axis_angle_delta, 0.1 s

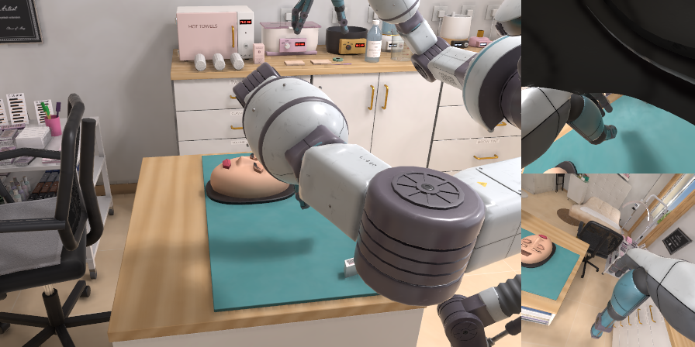R 515 -587 1158, 0 0 -100, 100 0 0, 119, tips 21 -14 152, 30 130 154, 6 130 155. L 572 37 913, 1 -1 -100, 99 11 1, 31, tips 21 -32 153, 30 -84 155, 6 -83 154. Base. Camera 678 849 1371, 1 -90 -44, -100 -1 0

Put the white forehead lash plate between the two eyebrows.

right position: 0.0 0.0 0.0
left position: -2.0 2.4 -0.8; rotation: 0.04 0.01 -1.00 18.0; thumb: 0.0 0.0 0.0; index: 0.0 -0.1 0.0; middle: 0.0 0.0 0.0
base: 0.0 0.0 0.0
